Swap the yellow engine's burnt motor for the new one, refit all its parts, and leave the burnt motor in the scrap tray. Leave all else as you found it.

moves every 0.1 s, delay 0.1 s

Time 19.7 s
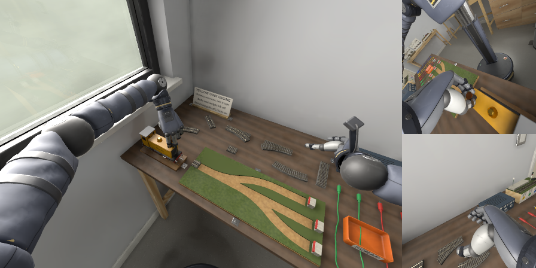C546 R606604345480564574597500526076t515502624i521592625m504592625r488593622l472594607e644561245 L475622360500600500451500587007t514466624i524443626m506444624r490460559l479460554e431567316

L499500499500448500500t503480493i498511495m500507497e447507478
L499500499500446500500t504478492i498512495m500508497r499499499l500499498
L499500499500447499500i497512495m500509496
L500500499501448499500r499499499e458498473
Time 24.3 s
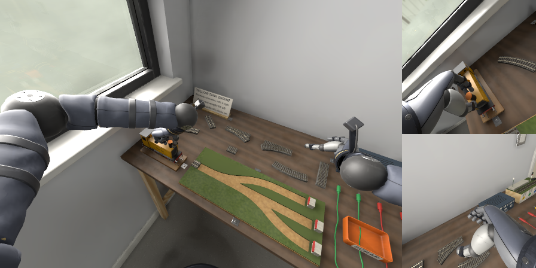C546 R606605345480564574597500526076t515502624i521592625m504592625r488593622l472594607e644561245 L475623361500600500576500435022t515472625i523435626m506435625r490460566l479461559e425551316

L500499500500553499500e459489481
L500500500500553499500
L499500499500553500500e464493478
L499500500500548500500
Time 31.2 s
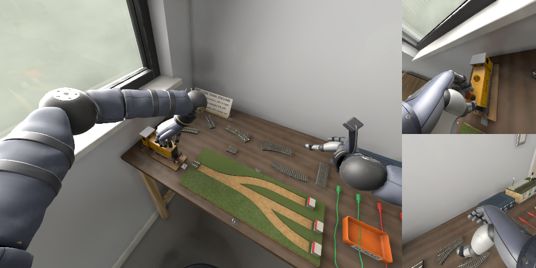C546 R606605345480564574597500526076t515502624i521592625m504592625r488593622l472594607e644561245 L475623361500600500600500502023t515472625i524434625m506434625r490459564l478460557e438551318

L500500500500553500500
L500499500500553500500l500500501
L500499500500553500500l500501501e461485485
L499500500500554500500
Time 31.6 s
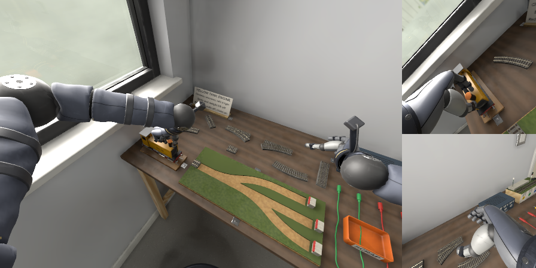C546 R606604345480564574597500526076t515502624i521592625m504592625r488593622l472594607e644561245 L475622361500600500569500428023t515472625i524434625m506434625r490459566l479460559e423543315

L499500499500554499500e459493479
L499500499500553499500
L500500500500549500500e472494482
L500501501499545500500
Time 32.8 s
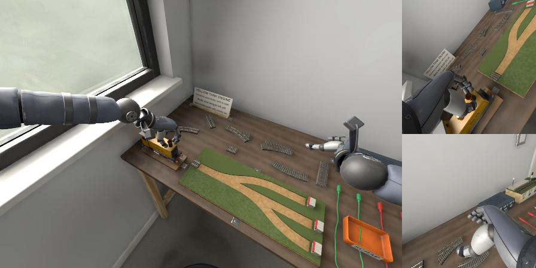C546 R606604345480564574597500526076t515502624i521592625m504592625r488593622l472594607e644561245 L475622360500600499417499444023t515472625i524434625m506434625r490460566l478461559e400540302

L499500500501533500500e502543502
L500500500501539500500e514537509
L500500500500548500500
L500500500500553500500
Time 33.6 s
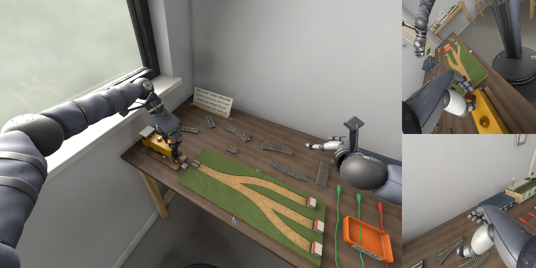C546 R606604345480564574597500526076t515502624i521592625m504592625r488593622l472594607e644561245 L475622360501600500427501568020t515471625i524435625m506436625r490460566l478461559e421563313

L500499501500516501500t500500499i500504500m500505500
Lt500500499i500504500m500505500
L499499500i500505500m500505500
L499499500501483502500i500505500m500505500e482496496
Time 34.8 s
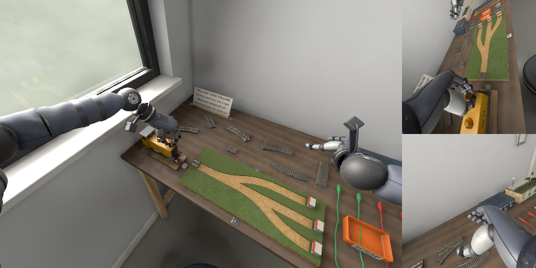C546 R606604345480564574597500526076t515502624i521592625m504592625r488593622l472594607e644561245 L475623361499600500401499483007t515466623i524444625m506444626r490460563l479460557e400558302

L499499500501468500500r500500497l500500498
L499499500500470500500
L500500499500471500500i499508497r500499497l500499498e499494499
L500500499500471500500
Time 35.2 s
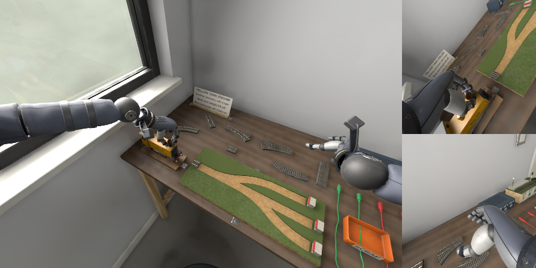C546 R606604345480564574597500526076t515502624i521592625m504592625r488593622l472594607e644561245 L475622361499600500422499438008t516467623i523443625m507444626r490460559l479460554e396549300

L499500498500468499500
L500500499500463500500r500499498l500499498
L500500499500459500500
L500500499500454500500
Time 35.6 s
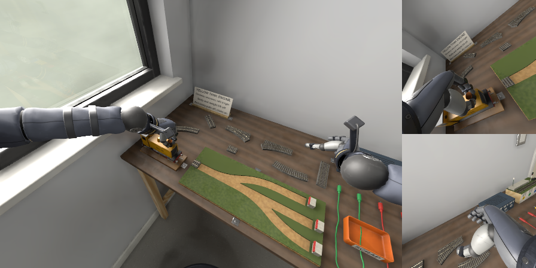C546 R606604345480564574597500526076t515502624i521592625m504592625r488593622l472594607e644561245 L475622361500600500461500408008t515467623i524444625m507444626r490459557l478459552e397551300

L501500499499449500500r499499499e532506522
L501500499499447501500
L501500500500446501500
L501500499500446501500e542512519
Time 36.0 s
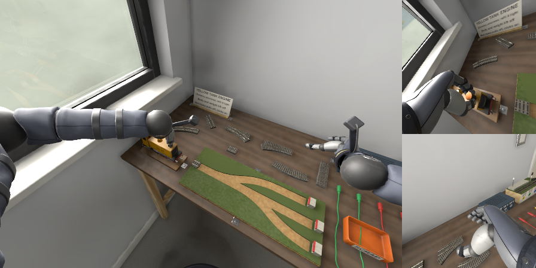C546 R606604345480564574597500526076t515502624i521592625m504592625r488593622l472594607e644561245 L475622361501600500534500406008t515467623i524444625m507444625r490458556l478458551e410555309

L501500499499446500500i498505498e545510517
L501500499499446500500e545498515
L501500499499446500500e544484513
L501500500499446500500e540485509
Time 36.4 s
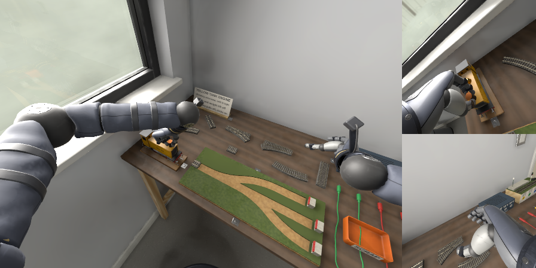C546 R606604345480564574597500526076t515502624i521592625m504592625r488593622l472594607e644561245 L475623361500600500592500461008t515467623i523444625m507444625r490457556l478458551e428558316

L501500500499448500500t501488497i499505498m499508496e535491506
L501500500499466500500t501496499i500502499m499503498
L501500500500487500500t500501500i500499500m500499500
L501500500t500502500i500498500m500498500e502498500
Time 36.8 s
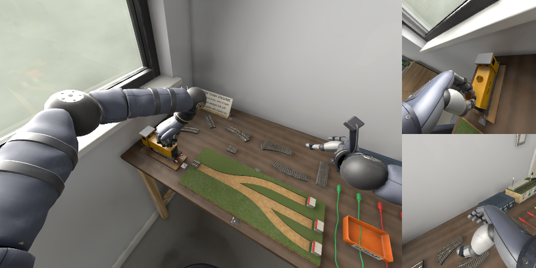C546 R606604345480564574597500526076t515502624i521592625m504592625r488593622l472594607e644561245 L475622361500600500595500530008t514467624i523444625m507444625r490457556l478458551e441553319

Lt500504500i500497500m501497500e503496501
Lt501504500i500496500m500496500
Li500493500m500492499r500502503l500500502
Lt501500500m499492499r500502506l501502505
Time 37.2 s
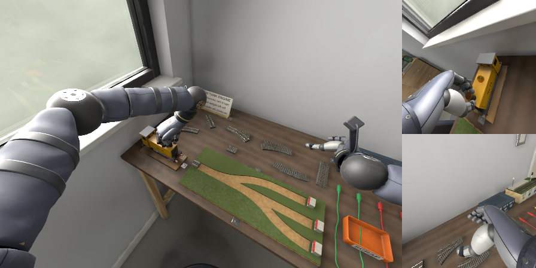C546 R606604345480564574597500526076t515502624i521592625m504592625r488593622l472594607e644561245 L475622361500600500595500532015t514471624i524440625m507440625r490457556l478458551e442552319

Lt500500501m499496500r500501505l500501503
Lr500500503l501502505
Lr500500502
Lr500500502l501501504
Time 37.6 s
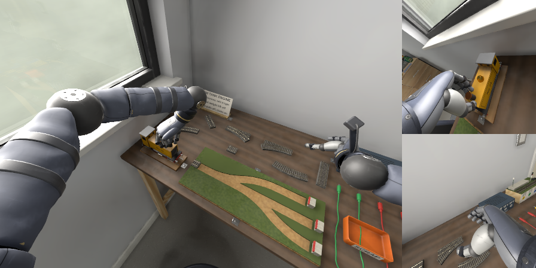C546 R606604345480564574597500526076t515502624i521592625m504592625r488593622l472594607e644561245 L475622361500600500595500532023t515472624i524435625m506434625r490459561l478460555e442552319

L499499499r500500502l500500502
Lr500500502l500500502
Lr500500502
L500500500r500500502
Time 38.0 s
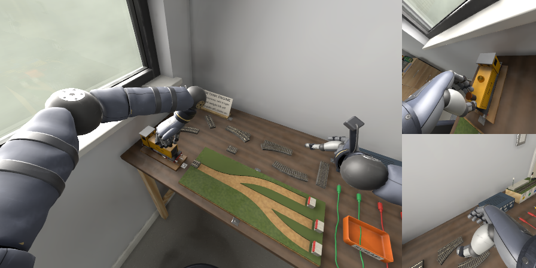C546 R606604345480564574597500526076t515502624i521592625m504592625r488593622l472594607e644561245 L475622360500600500595500532023t515472625i524435625m506434625r490459564l478461559e442552319

hold
L500500500500510500500
L500500500500532500500
L500500500500548500500
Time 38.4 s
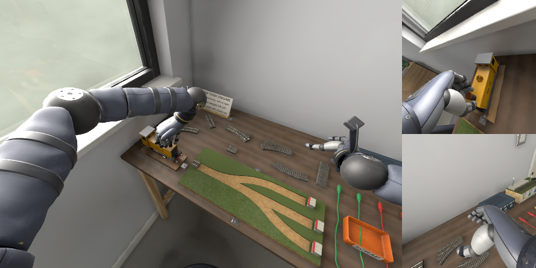C546 R606604345480564574597500526076t515502624i521592625m504592625r488593622l472594607e644561245 L475622360500600500598500519023t515472625i524435625m506434625r490459566l478461560e441552319

L499500499500553500500e471481494
L499499499500553500500
L500500500500553500500e465483489
L500500500500554500500
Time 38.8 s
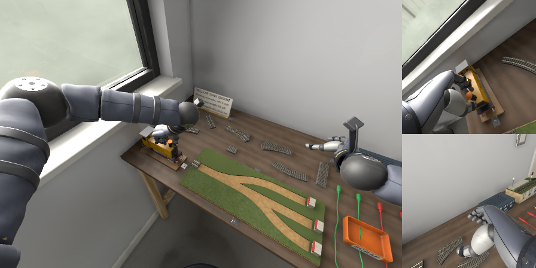C546 R606604345480564574597500526076t515502624i521592625m504592625r488593622l472594607e644561245 L475622360500600500581500442023t515472625i524435625m506434625r490459566l478461560e429545317

L500500500500554500500e460487483
L500500499500553500500
L499499499500553499500
L499500500499551499500e466494479
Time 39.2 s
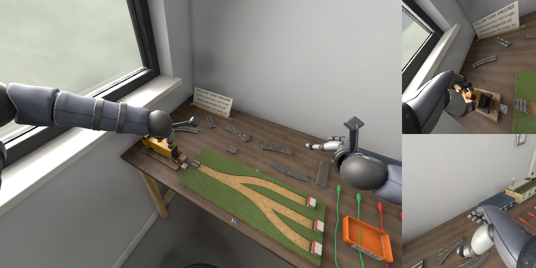C546 R606604345480564574597500526076t515502624i521592625m504592625r488593622l472594607e644561245 L475622360499600500512500401023t515472625i524435625m506434625r490459566l478461560e412539309

L499500501500547500500
L500500501500543500500e493482491
L500500501500534499500e505477497
L500498502500524499500
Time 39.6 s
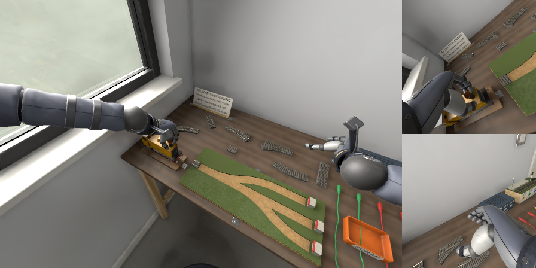C546 R606604345480564574597500526076t515502624i521592625m504592625r488593622l472594607e645561245 L475623360499600500445499417023t515472625i524435625m506434625r490459566l478461560e403535303

L499499502500520500500e500499500
L499499502500519500500e488520498
L499501501500520499500
L499501500500523499500e484541496
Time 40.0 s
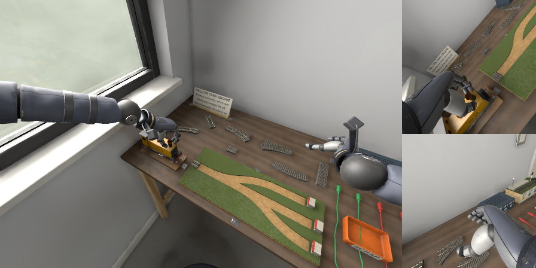C546 R606604345480564574597500526076t515502624i521592625m504592625r488593622l472594607e644561245 L475622360500600500422499437023t515472625i524435625m506434625r490459566l478461560e402534302

L500500500500528500500e488549497
Re500500500 L500500500500532500500e497546501
L500500500500536500500e507540504
L500500500501544500500
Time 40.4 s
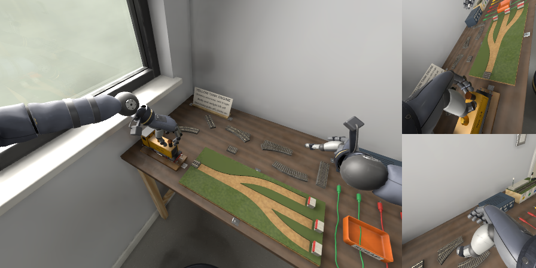C546 R606604345480564574597500526076t515502624i521592625m504592625r488593622l472594607e644561245 L475622360500600499403500477023t515472625i524435625m506434625r490459566l478461560e398553301

L500500500501551500500
L501500500500554500500
L501500500500554500500t500494500i500504500m500505500
L501499500500554501500e556497523
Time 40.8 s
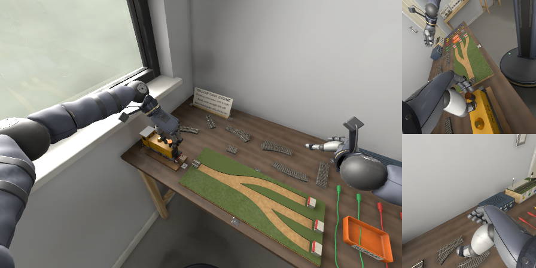C546 R606604345480564574597500526076t515502624i521592625m504592625r488593622l472594607e644561245 L475623360501600500414501551022t515472625i524435625m506434625r490459566l478461560e412563309

L500499500500548501500t500494500m500505500
L500498501500527501500t500499500i500504500m500505500
L500499500501509501500i500504500m500505500
Li500504500m500505500
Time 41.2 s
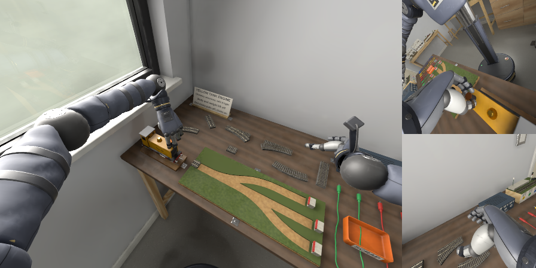C546 R606604345480564574597500526076t515502624i521592625m504592625r488593622l472594607e644561245 L475622360501600499453501588013t515468625i524440625m506441625r490459566l478461560e430563316

L499499500501493501500i500504500m500505500
L500500501500472501500i500504500m500500499e473499493
L499500501500454501500i500504500m500500499
L498499500500447501500t500493498i499501499m500503498
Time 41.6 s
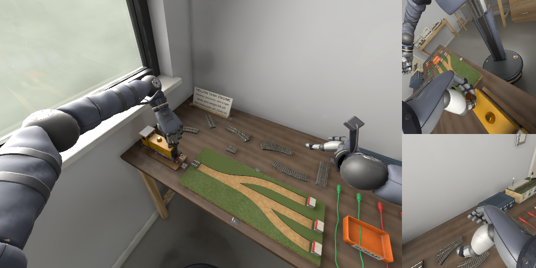C546 R606604345480564574597500526076t515502624i521592625m504592625r488593622l472594607e644561245 L475622360500600500431500572010t515469625i524444626m506443626r490459566l478461560e425562315

L498499500501446500500t502487496i499504498m500508497r500500498l501500498e447496474
L499500501501446499500t502482494i498506497m499512496r500500497
L500500500500449499500t502483494i498508497m499513495l501500497e462485476
L499499500500457500500i498508497m499512495r500500497
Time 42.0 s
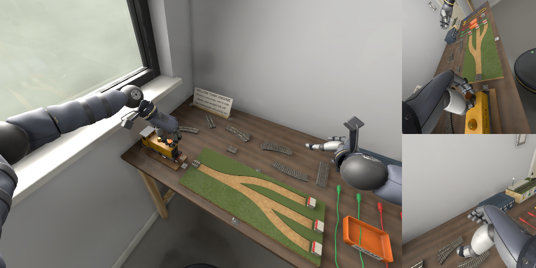C546 R606604345480564574597500526076t515502624i521592625m504592625r488593622l472594607e644561245 L475623360499600500400499500007t516466624i524444625m506443626r490459564l479461558e404561305

Re500501500 L499500500501463500500m500511495r500500497l501500497e484477489
L499500500501466500500
L499499500500469500500r500500497l500500498
L499500499500470500500t500484495l500500498
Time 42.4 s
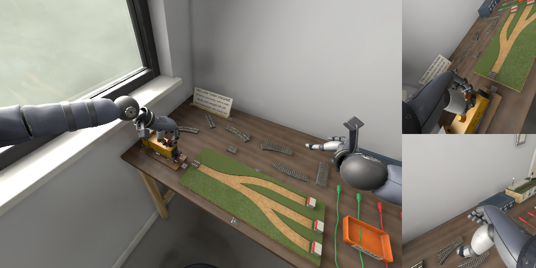C546 R606604345480564574597500526076t515502624i521592625m504592625r488593622l472594607e644561245 L475622360499600500415499447007t516466624i524444625m506444626r490460561l479461555e396552300

L499500499500471500500e499498499
L499500499500470500500r500499498l500499498
L499500499500466500500
L500500499500462500500
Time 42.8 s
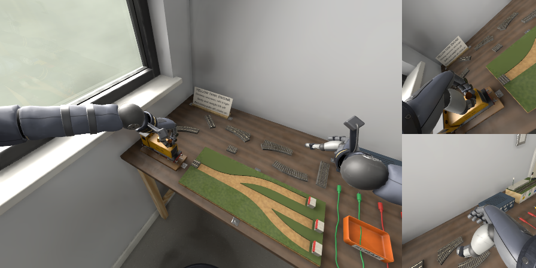C546 R606604345480564574597500526076t515502624i521592625m504592625r488593622l472594607e644561245 L475622360500600499448500414007t516465624i524443625m506443626r490459558l479460553e396549299

L500500499500457500500r500499498l500499499
L500500499500451501500e526507519
L500500500500447501500
L500500500500446501500r500498499l500499499e542508524
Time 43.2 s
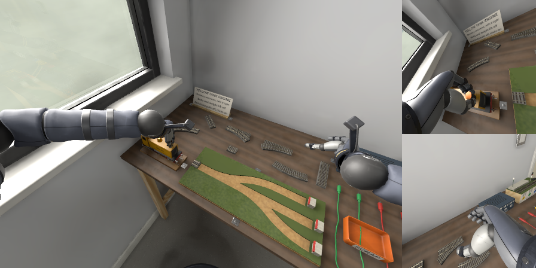C546 R606604345480564574597500526076t515502624i521592625m504592625r488593622l472594607e644561245 L475622360501600500515500401007t516466624i524444625m506444626r490458556l478459552e403553305

L499500499500446501500
L499500499499446501500e544513518
L500500499499446500500e543505515
L500501499500446500500e545489514
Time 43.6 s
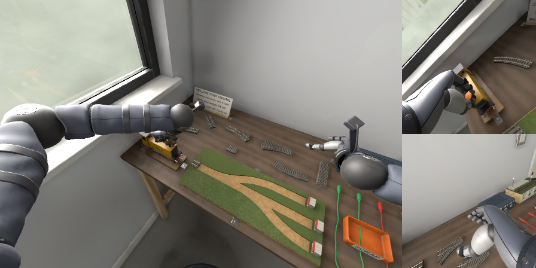C546 R606604345480564574597500526076t515502624i521592625m504592625r488593622l472594607e644561245 L475622360500600500583499444007t516466624i524444625m506444626r490457555l478458551e421558314

L500500499500446501500e543482511
L500500499500446501500e537490507
L500500499500457500500e524497503
L500500499500479499500
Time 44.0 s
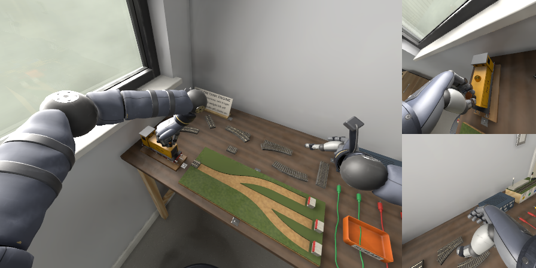C546 R606604345480564574597500526076t515502624i521592625m504592625r488593622l472594607e644561245 L475622360499600500598501522007t516466624i524444625m506444626r490457555l478458551e439553319

Lt499484494m499511494
L500500499500500500500
hold
hold
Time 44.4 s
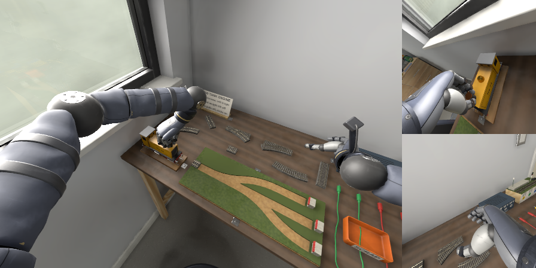C546 R606604345480564574597500526076t515502624i521592625m504592625r488593622l472594607e644561245 L475623360500600500595500533007t516466624i524444625m506445626r490457555l478458551e442553319

Lt499491497i499504498m500506497
Lt500499500i500501500m500501500
Lt500501500i500499500m500499500
Lt500502500i500497500m500497500
Lt500503500i500496500m500496500
Lt499506500i500493500m500491500r500501502l500501501
Lt499505500i500493500r500502504l500502504
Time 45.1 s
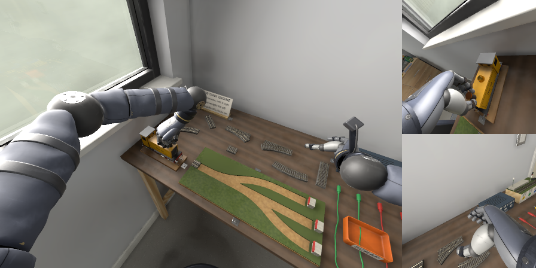C546 R606604345480564574597500526076t515502624i521592625m504592625r488593622l472594607e644561245 L475623360500600500595500532013t516469624i524441625m506442626r490457555l478458551e442554319

Lt499501500i500496500m500495499r500504505l501503504
Lr500502506l501501505
Lr500501504
L499500500500510500500m501500500r500501503l500500503
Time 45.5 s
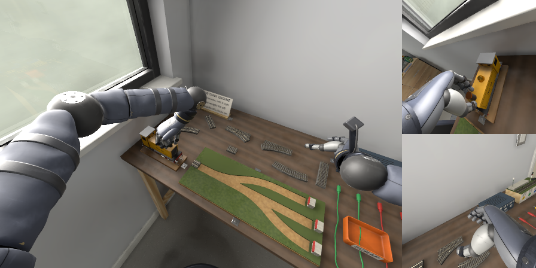C546 R606604345480564574597500526076t515502624i521592625m504592625r488593622l472594607e644561245 L475623360500600500595500532023t515472625i524435625m506434625r490460561l478461555e442554319

L499500500500532500500r500500502
L500499500500548500500r500500502l500500502e477481496
L499499500500553500500
L499499499500553500500r500500502l501500501
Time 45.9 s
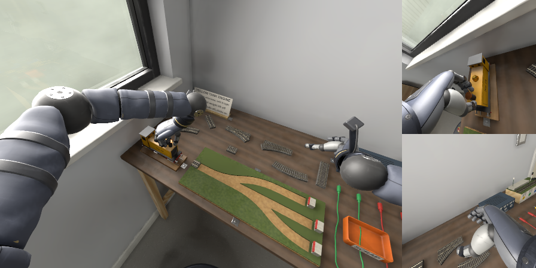C546 R606604345480564574597500526076t515502624i521592625m504592625r488593622l472594607e644561245 L475622360500600500599500490022t515472625i524435625m507434625r490460564l478461558e436549318

L500500500500553500500e464483489
L500501500500554500500
L500500499500554500500e460488483
L500500499500553500500
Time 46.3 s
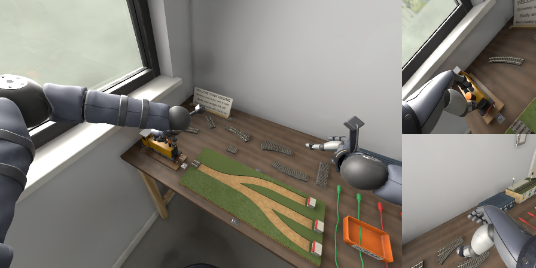C546 R606604345480564574597500526076t515502624i521592625m504592625r488593622l472594607e644561245 L475622361500600500559500420022t515472625i524435625m507434625r490460566l479461559e421542313

L500499500500553499500e460495478
L499500500500551499500
L499500500500547500500e478491484
L499500500499543500500e493481491
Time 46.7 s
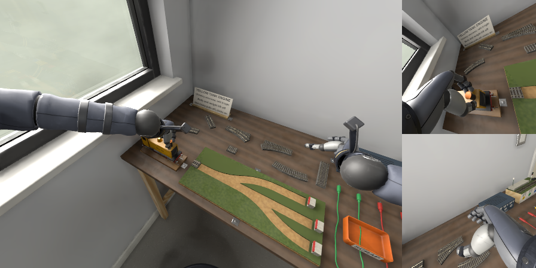C546 R606604345480564574597500526076t515502624i521592625m504592625r488593622l472594607e644561245 L475622360499600500482500402022t515472625i524435625m507434625r490460566l479461559e404539305

L500499502499534499500e504478497
L500499503500525499500
L499499502501521499500e498502499
L499500502501521500500e488521497
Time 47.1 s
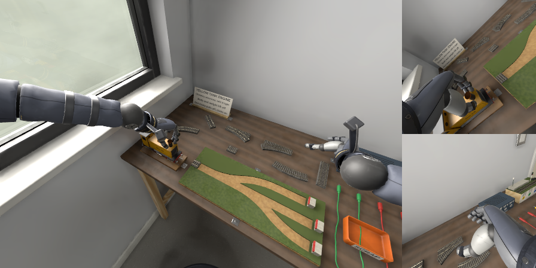C546 R606604345480564574597500526076t515502624i521592625m504592625r488593622l472594607e644561245 L475622360499600499434499425022t515472625i524435625m507434625r490460566l479461559e404531302

L499501501500522500500e485534497
L499500500499525500500e486544497
L500500500500530500500e491547498
L500501499501533500500e501544501
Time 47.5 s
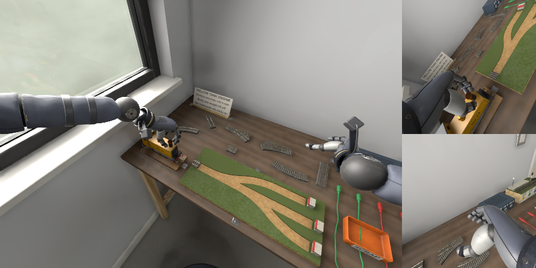C546 R606605345480564574597500526076t515502624i521592625m504592625r488593622l472594607e644561245 L475623360500600499413499451022t515472625i524435625m507434625r490460566l479461559e399546301

L500500500500538500500e512539507
L500500501500546500500
L500500500500552500500
L501498500500554500500e547503526
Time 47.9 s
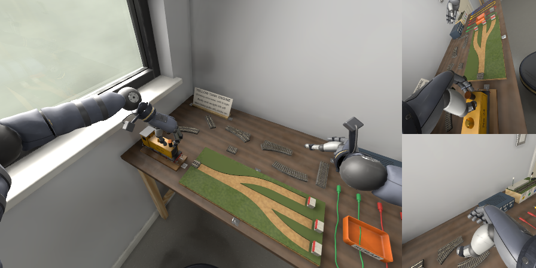C546 R606604345480564574597500526076t515502624i521592625m504592625r488593622l472594607e644561245 L475623360500600500400500508022t515472625i524435625m507434625r490460566l479461559e404562305

L501500500500555500500t500495500i500504500m500505500
L501499500501555500500
L501499500500542501500t500495500i500505500m500505500
L500499500500520502500t500499500i500505500m500505500e523494506
